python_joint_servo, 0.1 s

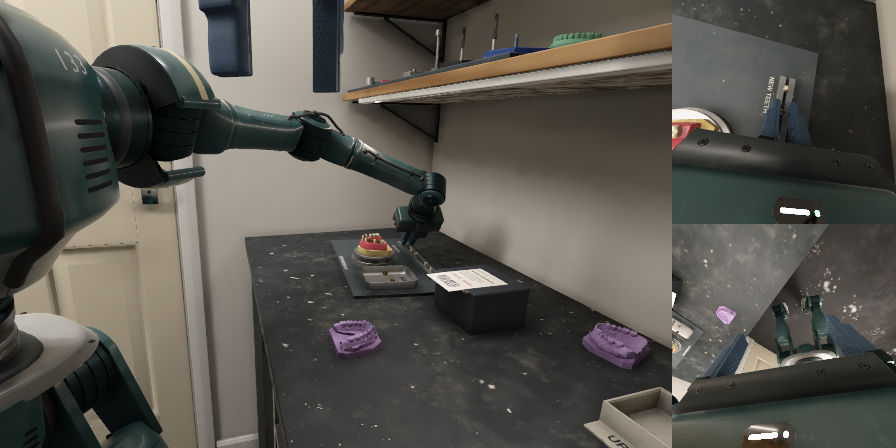R joints 128 7 -89 86 -52 97 -98, 350 46 374, 0 0 -100, 0 -100 0, 110. L joints 69 80 -96 53 61 -73 106, 281 801 38, -33 57 -76, 86 50 0, 12. Torso joints 384. Base. Camera 482 -192 340, -37 90 -25, 92 38 1
right.servo_j([2.239, 0.118, -1.555, 1.504, -0.913, 1.697, -1.707])
right.gripper.move(0.110)
left.servo_j([1.205, 1.395, -1.682, 0.928, 1.061, -1.273, 1.856])
left.gripper.move(0.012)
torso.move(0.384)
base.move(0.000, 0.000, 0.000)

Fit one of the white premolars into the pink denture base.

left.servo_j([1.204, 1.399, -1.682, 0.933, 1.060, -1.273, 1.858])
left.gripper.move(0.009)
